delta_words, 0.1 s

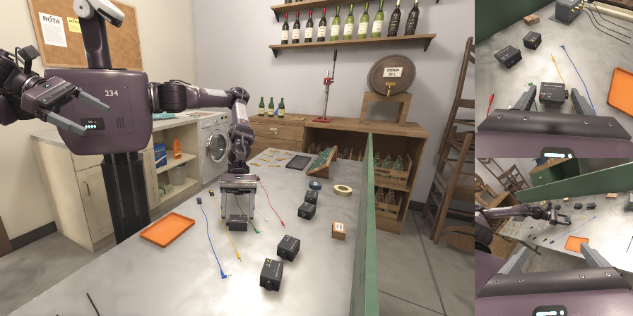R -360 89 565, 82 54 18, -1 32 -95, 106. L 3 362 563, -2 64 -77, -100 1 4, 69. Camera 400, 0 32 95, 100 -1 0

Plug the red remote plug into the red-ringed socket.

R right 37 down 27 near 1 tipnear 2 tipleft 1 close 40 L right 15 up 17 away 8 tipnear 1 ccw 2 close 40
